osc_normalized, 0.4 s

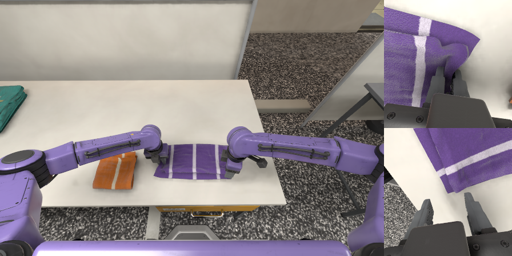R 382 -152 881, 0 0 -100, 97 -24 0, 54. L 453 142 797, 0 -6 -100, -1 100 -6, 15. Base. Head 0 54. Camera 122 0 1524, 58 0 -81, 0 -100 0

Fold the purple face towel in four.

[0.000, 0.000, 0.000, 0.000, 0.000, 0.000, -0.15, -0.004, -0.027, 0.000, -0.034, -0.009, 0.002, 0.86, 0.000, 0.000, 0.000, 0.000, 0.000]
